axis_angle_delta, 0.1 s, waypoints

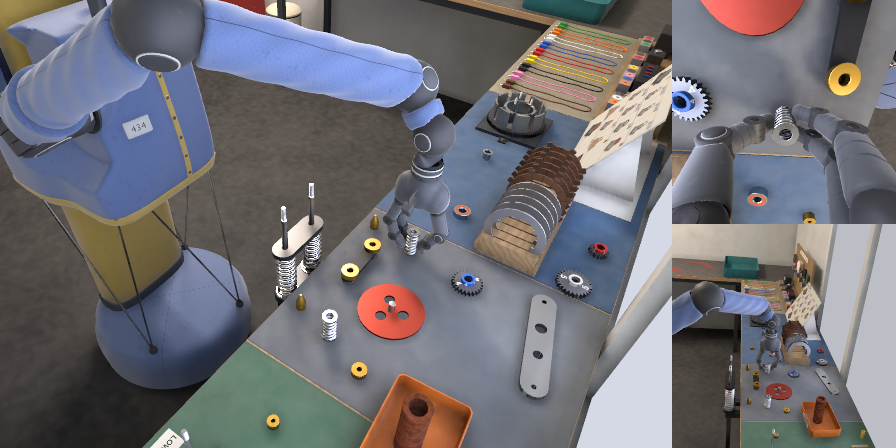R 834 79 37, 0 0 -100, -100 2 0, 18, tips 0 -22 177, 15 19 178, -15 18 179. Base. Camera 1089 -664 782, -38 63 -68, 84 54 3

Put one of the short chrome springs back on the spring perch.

position: -1.6 -0.8 6.0; rotation: 0.06 0.21 -0.97 0.6; gripper: 0.2; thumb: 0.0 1.2 -0.5; index: 0.0 -0.8 -0.3; middle: 0.0 -0.9 -0.4
base: 0.0 0.0 0.0
